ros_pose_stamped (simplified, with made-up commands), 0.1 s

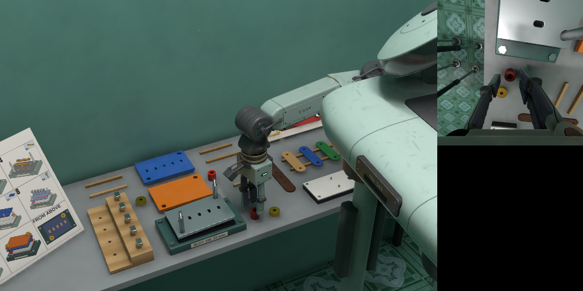R 489 207 829, 0 0 -100, 97 26 0, 38. Base. Camera -557 571 1774, 80 -21 -57, -29 -96 -5
pose: {position: {x: 0.4887, y: 0.2068, z: 0.8293}, orientation: {x: -0.608, y: -0.794, z: -0.001, w: 0.002}}
gripper: {position: 0.0376}
base: {forward: 0.0000, left: 0.0000, turn_left: 0.000}

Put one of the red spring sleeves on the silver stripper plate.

pose: {position: {x: 0.4886, y: 0.2067, z: 0.8130}, orientation: {x: -0.608, y: -0.794, z: -0.001, w: 0.002}}
